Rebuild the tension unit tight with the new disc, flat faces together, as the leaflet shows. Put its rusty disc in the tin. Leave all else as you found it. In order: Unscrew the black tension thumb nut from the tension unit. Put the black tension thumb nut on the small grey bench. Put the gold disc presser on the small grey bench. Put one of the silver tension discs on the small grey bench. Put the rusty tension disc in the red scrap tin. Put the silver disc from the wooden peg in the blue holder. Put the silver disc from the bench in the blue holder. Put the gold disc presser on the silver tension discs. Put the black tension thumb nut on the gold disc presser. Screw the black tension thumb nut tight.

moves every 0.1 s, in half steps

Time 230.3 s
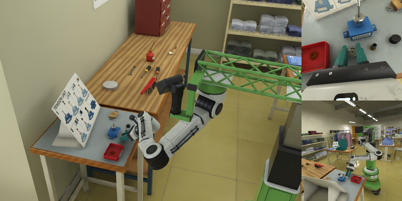C533 R461789595425561526533500594028e509734498

R500490500
R500476500
R497450503500502500500
R492428510500504500500
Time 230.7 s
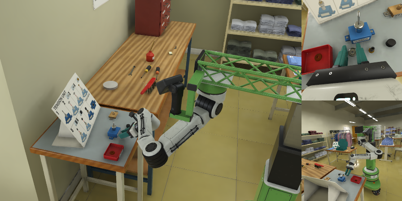C533 R460781595425561526534500594028e507731497

R479416521500504500500
R467416533500504500500
R454426543500504500500
R449444548500504500500e463468539
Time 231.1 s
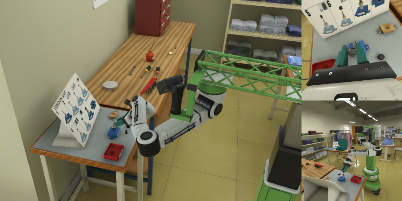C533 R452765603426561529536501593028e499719502

R454472543502504499500
R464496532503504501500
R482506517
R494508507
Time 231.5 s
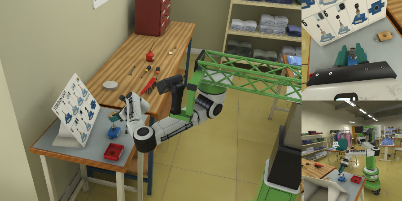C533 R446764608426560531538500592028e495718508

R500506500
hold
hold
hold
R500504500
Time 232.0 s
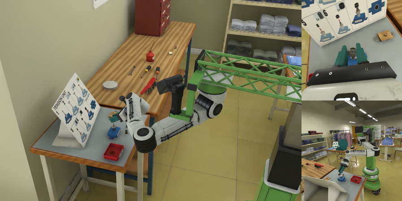C533 R446765608426560531538500592028e496718508

R500506500
R500506500
R502506499
hold
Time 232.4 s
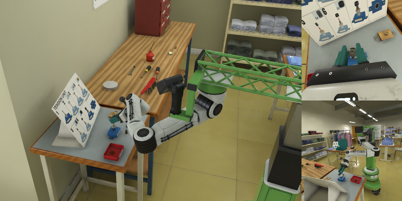C533 R446766608427560531538500592028e496719508

hold
hold
R500512500
R500526500
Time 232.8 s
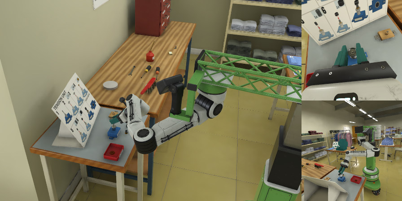C533 R446768608426560531538500592028e496720508

R500534500
R501532502
R501522502
R502510499500500500518
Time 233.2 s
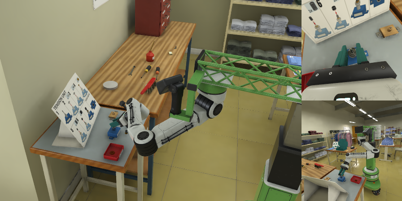C533 R446774608426560531538500592028e497724508

R502504499
hold
hold
hold
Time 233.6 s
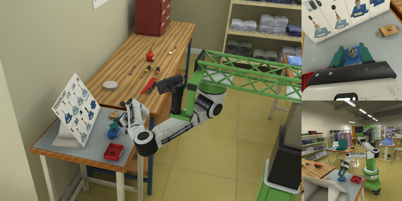C533 R447774608426560531538500592046e497724508

hold
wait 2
R521482502500502500495
R542468505500504500500
R564482505498506501500
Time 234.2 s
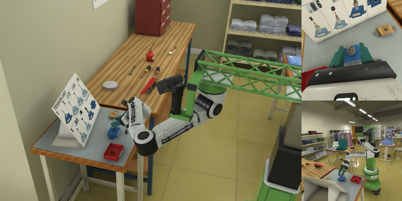C533 R451771609427560532540499592046e497723507

R573510506498506501500
R564536505500504500500
R544550504500504500500
R524550504500504500500
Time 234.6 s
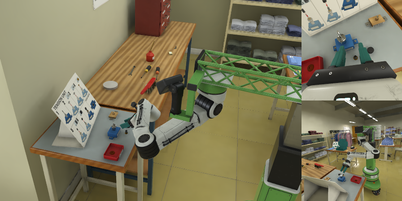C533 R464777610428560534543500590041e499728507

R510540502500504500500e513528494
R504524500
hold
hold
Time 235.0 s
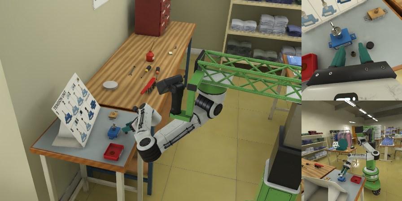C533 R465783610429560535545500589041e500732507

R500500500
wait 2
R500508500500500500489
R500518500
R500524500
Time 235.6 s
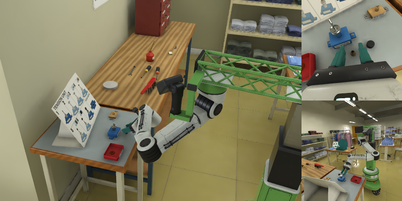C533 R465785610429560536545500589037e501733507

R502522499
R502518499
R500512500
hold
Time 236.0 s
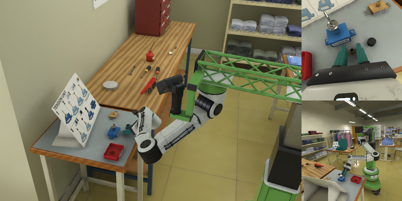C533 R465789610429560535545500590030e502735507

hold
R500498500500502500480
hold
R500500500500500500500
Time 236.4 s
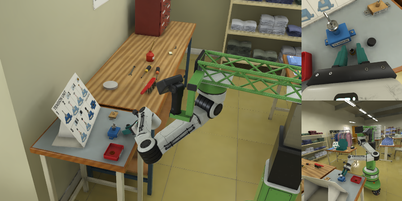C533 R465789610429560536545500589029e502734507

hold
hold
hold
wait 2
R502490499
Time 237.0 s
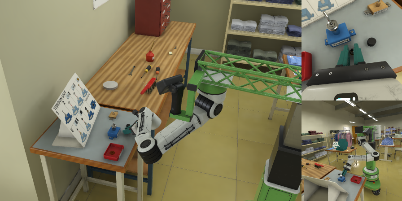C533 R465789610429560536545500589017e502735507

R500476500
R496450500500498500500
R488426499500496500500
R477412498500494500500e481452498
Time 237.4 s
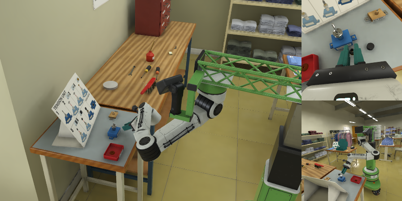C533 R464779610428560535544500590017e499729507

R459412497e483448501
R443426496500496500500
R433442494500496500500
R438472495500494500500
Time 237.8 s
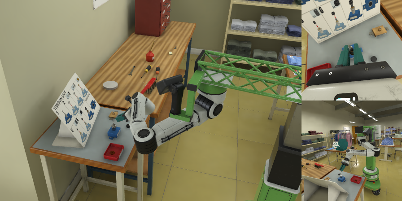C533 R453763609427561532541500591017e496718507

R452500496
R472512497501498502500
R492512497
R500506500
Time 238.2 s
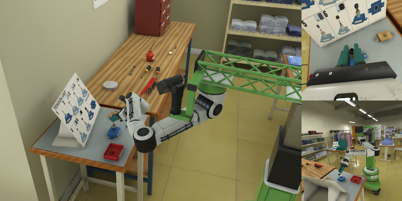C533 R446764608426560531539500592017e496718508

hold
hold
hold
R502504499
R502506499
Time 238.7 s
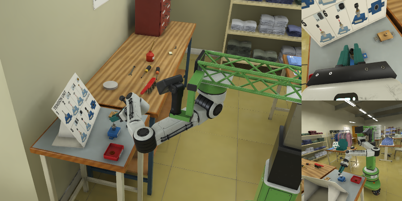C533 R446765608426560531539500592017e496719508

R502506499
R500506500
R500504500
hold
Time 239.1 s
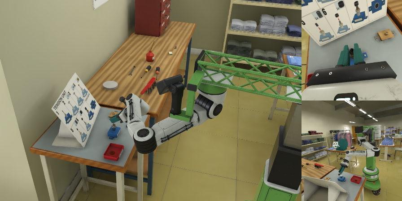C533 R446766608426560531539500592017e496719508

hold
R500504500
R500508500
R500512500
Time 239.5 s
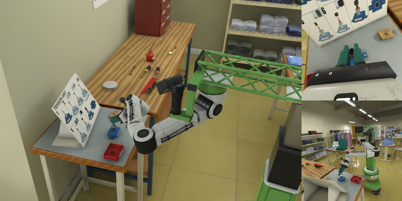C533 R446767608426560531539500592017e496720508

R500514500
R500520500
R502526499
R503520501
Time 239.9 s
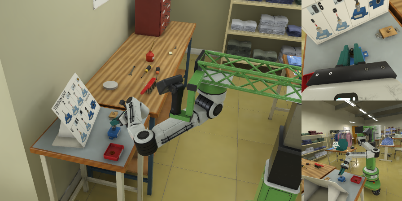C533 R446772608426560531539500592017e496723508

R501510502500500500529
R500504500
hold
hold
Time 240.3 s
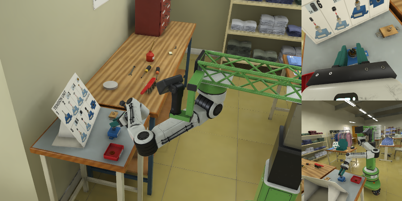C533 R446773608426560531539500592034e497724508

hold
hold
hold
hold
R506478504492500484500
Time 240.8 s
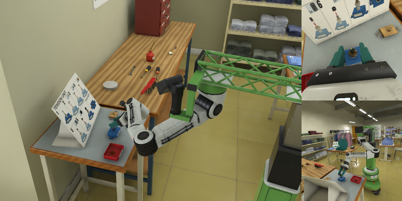C533 R446773608426560531539500592046e497724508

R516456510488500468500
R532448527484500461500
R548458542484500461500
R558482555484500461500
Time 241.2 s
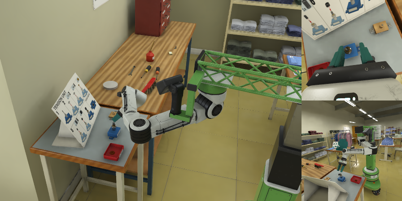C533 R453764613444579523539500592046e489710517

R562510557483500459500
R557540553483500459500
R548558542484500461500
R536566525484500461500
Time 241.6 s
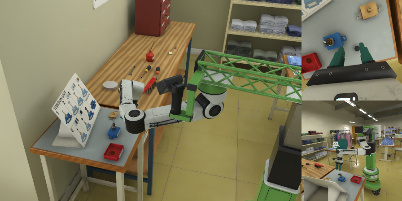C533 R465771624469594513539500592046e484712534

R524564513484500461500
R517554503485500463500
R513540500488500464500
R508522498492500477500
